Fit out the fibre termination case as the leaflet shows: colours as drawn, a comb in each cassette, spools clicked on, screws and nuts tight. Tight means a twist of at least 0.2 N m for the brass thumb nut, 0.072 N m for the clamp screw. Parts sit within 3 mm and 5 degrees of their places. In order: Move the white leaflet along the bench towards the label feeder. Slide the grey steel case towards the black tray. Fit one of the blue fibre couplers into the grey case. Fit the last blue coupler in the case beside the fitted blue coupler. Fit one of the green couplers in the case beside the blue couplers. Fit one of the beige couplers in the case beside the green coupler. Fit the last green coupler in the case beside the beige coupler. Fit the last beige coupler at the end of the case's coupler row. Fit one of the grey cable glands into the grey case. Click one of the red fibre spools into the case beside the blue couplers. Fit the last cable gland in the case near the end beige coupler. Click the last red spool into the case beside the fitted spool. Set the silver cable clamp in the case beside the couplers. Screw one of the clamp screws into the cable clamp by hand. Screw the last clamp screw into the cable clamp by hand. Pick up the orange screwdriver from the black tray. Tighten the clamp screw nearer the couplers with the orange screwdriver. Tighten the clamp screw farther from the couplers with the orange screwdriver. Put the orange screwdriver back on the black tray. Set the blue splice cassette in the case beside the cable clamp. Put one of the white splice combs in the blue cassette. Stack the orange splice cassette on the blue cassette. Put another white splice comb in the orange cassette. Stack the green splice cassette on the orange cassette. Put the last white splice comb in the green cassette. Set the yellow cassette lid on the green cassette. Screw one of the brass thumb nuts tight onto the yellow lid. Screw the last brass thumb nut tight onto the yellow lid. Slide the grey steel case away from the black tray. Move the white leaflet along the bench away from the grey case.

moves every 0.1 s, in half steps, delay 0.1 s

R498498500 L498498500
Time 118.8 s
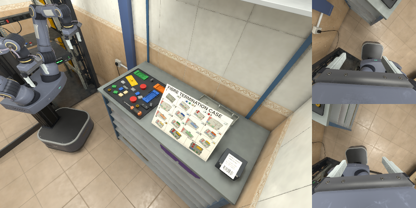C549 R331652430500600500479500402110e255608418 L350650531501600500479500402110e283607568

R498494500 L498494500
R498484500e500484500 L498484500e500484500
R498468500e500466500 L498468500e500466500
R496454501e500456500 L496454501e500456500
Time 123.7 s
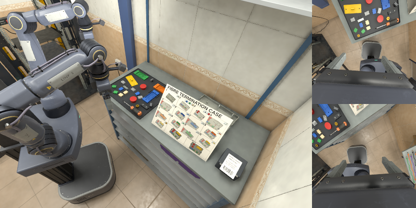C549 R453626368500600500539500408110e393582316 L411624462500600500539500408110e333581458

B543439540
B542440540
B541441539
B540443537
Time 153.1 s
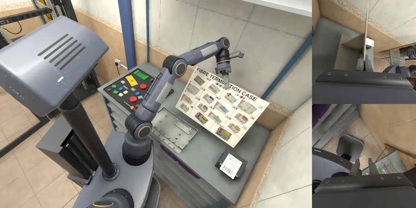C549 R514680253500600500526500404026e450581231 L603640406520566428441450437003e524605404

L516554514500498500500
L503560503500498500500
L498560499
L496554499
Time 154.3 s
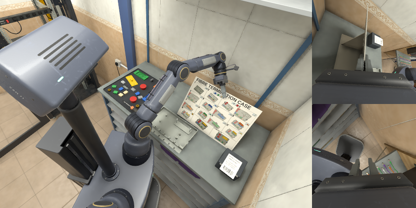C549 R514680253500600500526500404026e450581231 L607662409521566428441450436003e530615408

L497500497500500500540
L498500499500500500540
L498500499500500500540
L498498499500500500539
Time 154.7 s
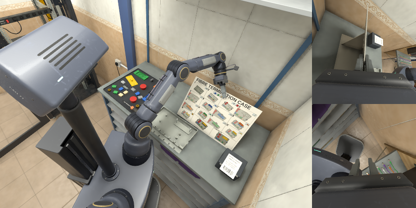C549 R514680253500600500527500404026e450581231 L607662409521566428441450436014e530614408

hold
hold
hold
L498494499
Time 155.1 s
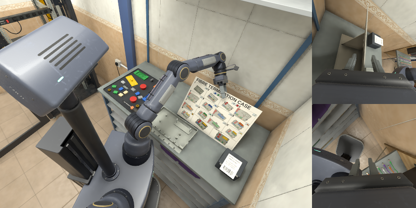C549 R514680253500600500526500404026e450581231 L607662409521566428441450436046e530614408

L503476505
L508454508
L500434500
L482422488
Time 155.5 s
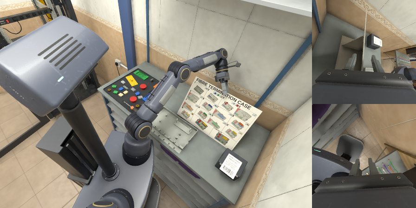C549 R514680253500600500526500404026e450581231 L609656411521566428441450436046e531616408

L451434478
L422458471
L416474470
L427482474
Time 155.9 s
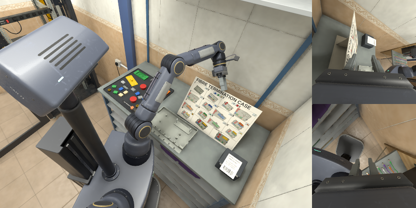C549 R514680253500600500526500404026e450581231 L597644406522566428441450436046e522604405

L457490485
hold
L498500499
L498500499
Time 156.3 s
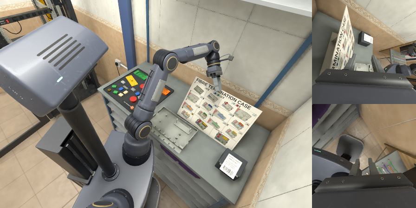C549 R514680253500600500526500404026e450581231 L590643403522566428441450436046e513596401

hold
hold
B500501507
B499502520
B497503535
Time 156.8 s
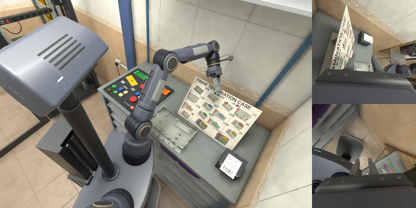C549 R514680253500600500527500404026e451581231 L589643404522566429442450436046e512596402

B496504548
B496505559
B496505565
B495506570
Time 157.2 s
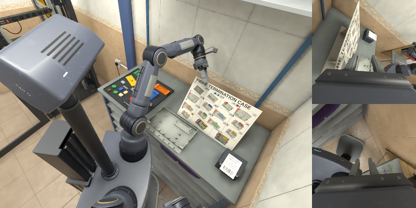C549 R520680262500600500538500407026e461581234 L577643420530566431449450430046e498596411

B495506574
B495506573
B496505567
B496505558
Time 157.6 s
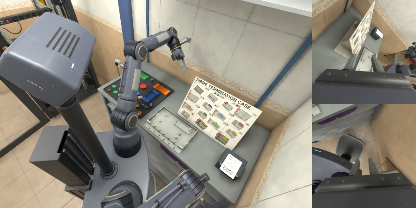C549 R527680280500600500557500418026e476581240 L550643447544566439465450421046e474596421

B497504550
B497503538
B498502523
B500501510
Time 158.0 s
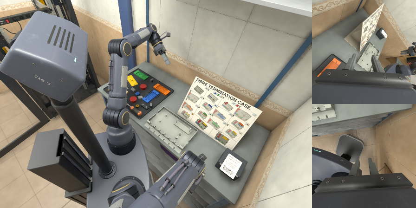C549 R531680296500600500570500429026e486581246 L523643464554566448480450416046e457596425

B501501510
B501503521
B501505536
B501507549
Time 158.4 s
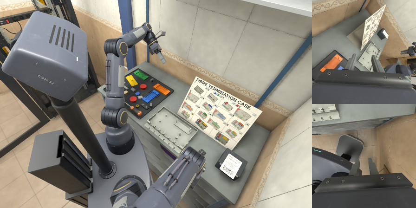C549 R532680300500600500574500432026e489581249 L517643468556566451484450415046e452596426

B502508560
B502508566
B502509572
B502509572
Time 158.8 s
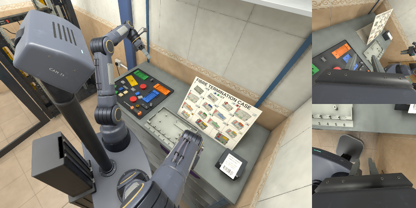C549 R533680318500600500584500446026e500581260 L489643481564566461499450413046e433596428

B502509571
B502508565
B502508557
B501506547
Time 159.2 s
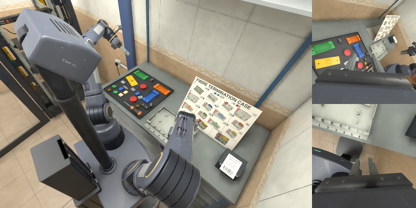C549 R531680340500600500594500465026e511581276 L453643489571566475517450415046e410596426

B501504534
B501502521
hold
hold
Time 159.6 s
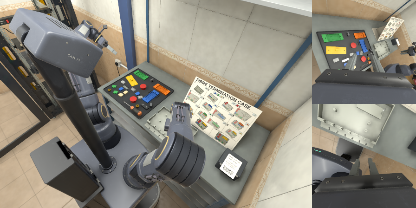C549 R528680350500600500597500475026e515581285 L435643491573566483526450417046e398596423

hold
hold
R510492479500512500500 L507512490506508503500
R525486459500524500500 L517528483511518509500
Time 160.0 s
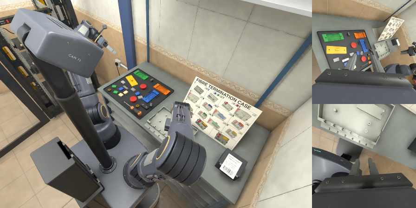C549 R528680351500600500597500476026e515581285 L435643491573566483526450417046e398596423

R535480444500532500500 L524538479514526512500
R539478437500536500500 L526544478515528513500
R540478435500538500500 L527548476517530514500
R542476434500538500500 L527550476520530514500
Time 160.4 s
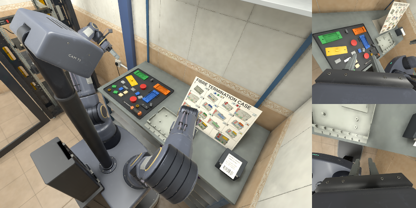C549 R535676341500600500589500455026e508582276 L439651488564573478515460410046e400596423

R542476434500538500500 L527550476518530513500
R542476434499538499500 L527548476517530514500
R542476434499540499500 L529548478517530514500
R542476434499540499500 L527548479518530513500
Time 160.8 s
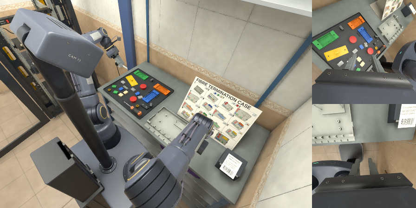C549 R544671327500600500573501431026e499584270 L445662483551582475497473404046e403595423

R540478435500538500500 L526548481518530513500
R540476435500538500500 L527548479518530516500
R540478435499536499500 L527548479517530514500
R540478438499536499500 L526548481518532513500
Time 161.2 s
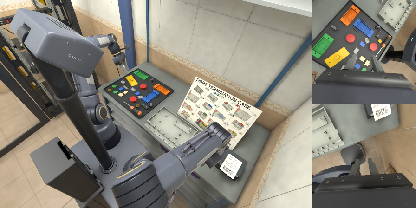C549 R553666313499600501550501413026e493584268 L451673479536590477477484404046e406594423

R532482449500530500500 L524548482518530513500
R522486465500520500500 L527546482517528514500
R512492480499512499500 L527548482517530514500
L526546483518530513500
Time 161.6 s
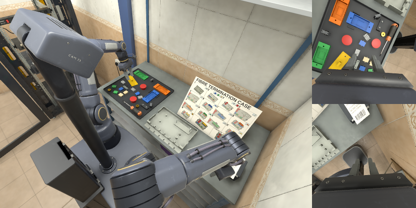C549 R560662303500600501529501404026e492583270 L458684475521596482457493410046e410594425

L527548482518530513500
L527546482517530514500
L526550483517530514500
L523552486517526512500
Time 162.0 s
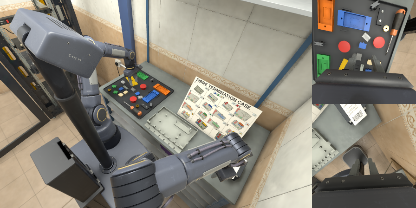C549 R561662302500600500527500404026e492583270 L464695472508599491438498422046e416595427

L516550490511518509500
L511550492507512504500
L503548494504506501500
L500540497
